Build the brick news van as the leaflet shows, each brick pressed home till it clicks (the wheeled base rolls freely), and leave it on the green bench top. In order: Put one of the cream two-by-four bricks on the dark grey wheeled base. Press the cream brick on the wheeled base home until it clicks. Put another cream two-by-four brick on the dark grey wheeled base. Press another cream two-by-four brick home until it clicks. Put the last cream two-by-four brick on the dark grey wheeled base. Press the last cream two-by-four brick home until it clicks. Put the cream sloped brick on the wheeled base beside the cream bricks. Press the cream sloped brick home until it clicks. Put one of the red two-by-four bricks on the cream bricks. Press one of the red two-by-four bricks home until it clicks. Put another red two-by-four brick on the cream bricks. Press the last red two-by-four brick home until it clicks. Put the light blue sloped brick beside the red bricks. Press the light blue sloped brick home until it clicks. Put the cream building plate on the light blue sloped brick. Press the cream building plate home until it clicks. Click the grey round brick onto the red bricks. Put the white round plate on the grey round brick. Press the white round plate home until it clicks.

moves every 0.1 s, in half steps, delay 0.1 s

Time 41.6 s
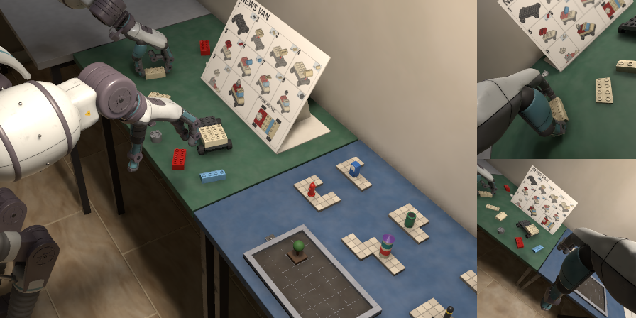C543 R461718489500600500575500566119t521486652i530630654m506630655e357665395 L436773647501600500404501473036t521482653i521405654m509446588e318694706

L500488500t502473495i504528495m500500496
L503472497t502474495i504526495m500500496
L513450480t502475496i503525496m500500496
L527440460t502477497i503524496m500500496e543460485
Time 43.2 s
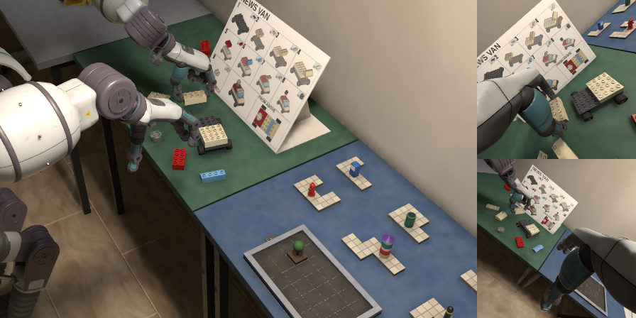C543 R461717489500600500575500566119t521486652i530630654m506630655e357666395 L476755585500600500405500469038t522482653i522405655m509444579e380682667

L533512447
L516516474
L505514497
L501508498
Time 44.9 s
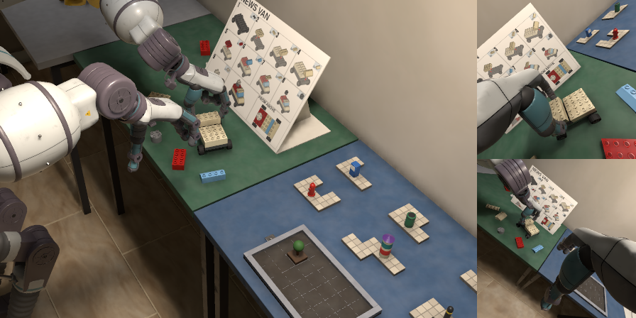C543 R461718489500600500575500566119t521486652i530630654m506630655e357666395 L481762573500600500405500468038t522482653i522405655m509444579e389688658

L500510497e499538507
L500510497e499540507
L500512497e502522501
L501508498e501508498
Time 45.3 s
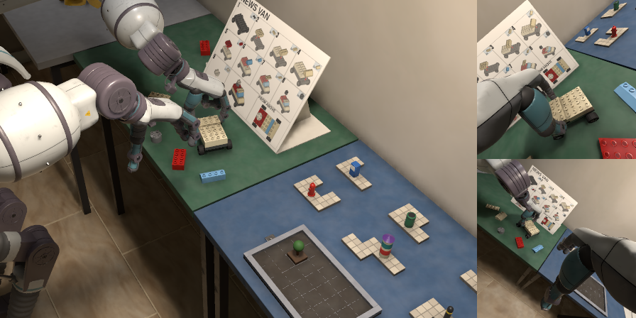C543 R461718489500600500575500566119t521486652i530630654m506630655e357666395 L481764573500600500405500468038t522482653i522405655m509444579e389694658

L501510498
L501514498
hold
L500512500500500500500
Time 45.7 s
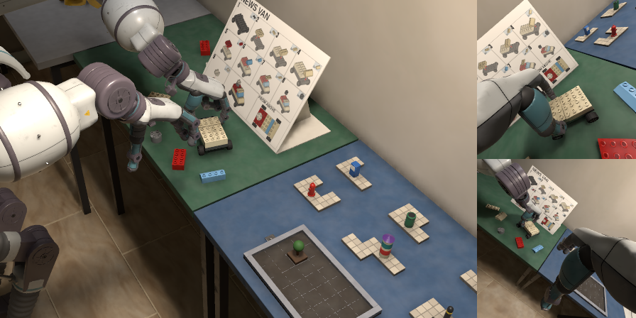C543 R460717489500600500575500566119t521486652i530630654m506630655e358665395 L481765572501600500405501468037t521482653i522405655m509444579e389695658

Lt502479497i502522496
hold
hold
L499508502t502485498i502515498
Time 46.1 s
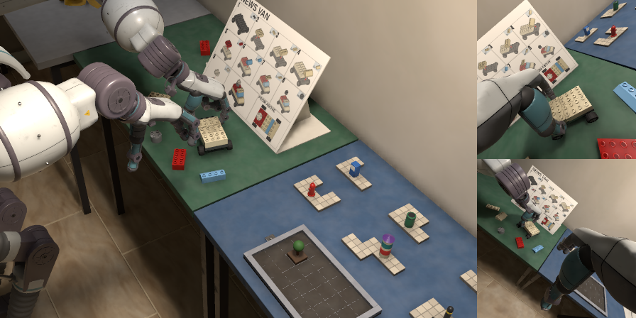C543 R460718489500600500575500566119t521486652i530630654m506630655e358665395 L481765572501600500405501468037t521482653i521405654m509444579e389695658

L499506502t500496500i500504500
L500504500t500501500i500499500
L500500500
L500498500i500499500
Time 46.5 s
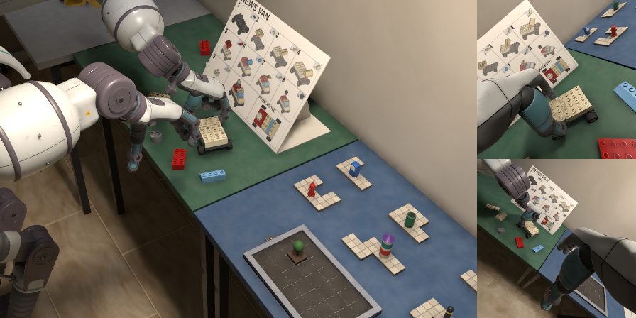C543 R461718489500600500575500566119t521486652i530630654m506630655e358665395 L481765573501600500405501468040t521484653i521403655m509444579e389695658

L500490500t500501500
L500474500t500503500i500497500
L504458501t500507500i500492500m500501505
L527464508t500509500i500489500m500502509e504510495
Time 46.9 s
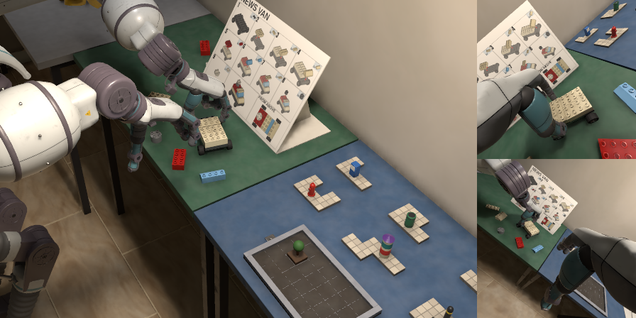C543 R461718489500600500575500566119t521486652i530630654m506630655e358665395 L482760573501600500405501468045t521488653i521399655m509445580e389693658

L553482517t500509500i500489500m500502509e512534489
L566504523500500503500t500507500i500492500m500500507e515530481
L564510523t500503500m500499505
L540512514m500499504
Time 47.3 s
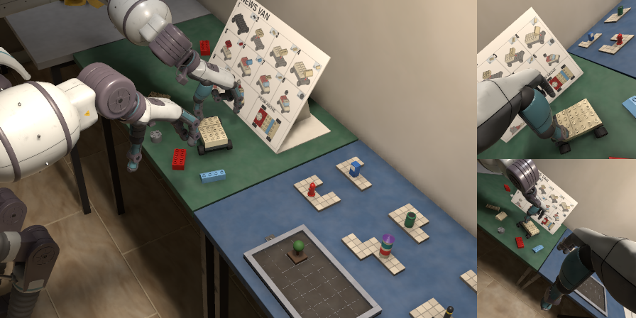C543 R461718489500600500575500566119t521486652i530630654m506630655e357665395 L492758576499600500405499468059t521497653i521388655m509446590e392697655

L516520505
L507524501
L507528503t501500500e501532498
L509538505e501548498
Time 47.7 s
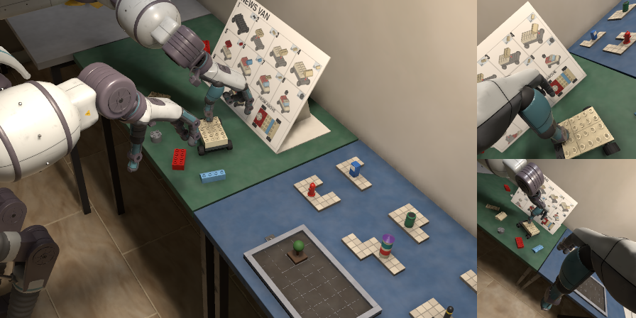C543 R460717489500600500575500566119t521486652i530630654m506630655e358665395 L496761577499600500405499468062t520499653i521387655m509445593e392701654

L509544505e500552500
L506540505t502496501e499536502
Lt503494501
hold
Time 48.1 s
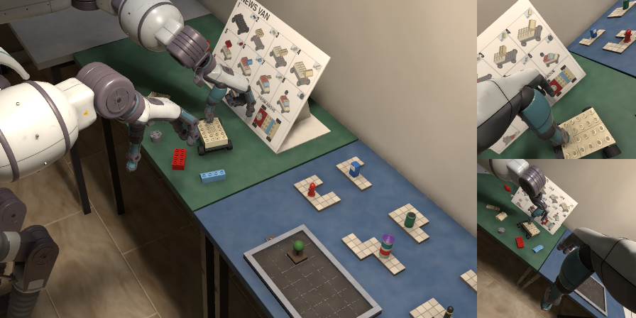C543 R460717489501600500575500566119t521486652i530630654m506630655e357666395 L497762577496600498405496468065t520502652i521387655m509445593e393706653

Lt503492502
Lt503491502
L502534501t504490502
L499524502t504489502
